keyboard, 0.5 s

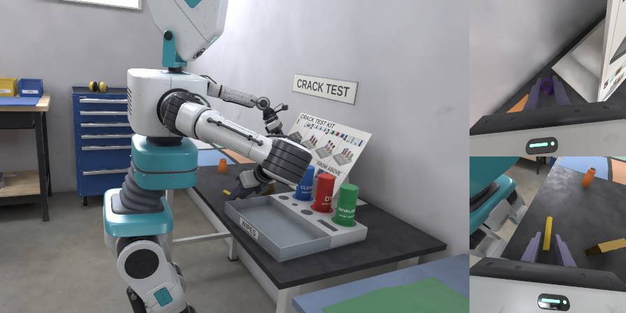R 42 471 1131, -42 71 57, 81 0 59, 36. L 291 419 1599, 56 82 -13, -22 0 -98, 26. Base. Camera 489, 2 28 96, 100 -8 0

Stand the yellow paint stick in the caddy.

R> x12 L> x2
